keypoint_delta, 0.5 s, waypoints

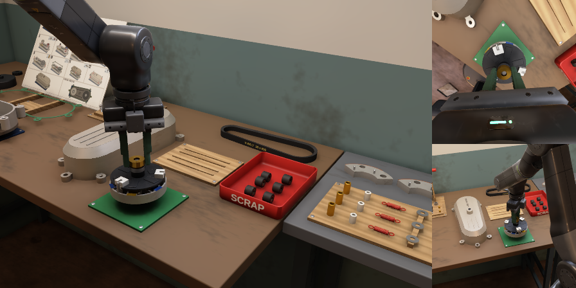R -151 393 740, 0 100 0, 97 0 25, 31. Camera 497, 1 43 90, 100 -2 0

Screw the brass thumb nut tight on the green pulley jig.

R500500500486500498516500502
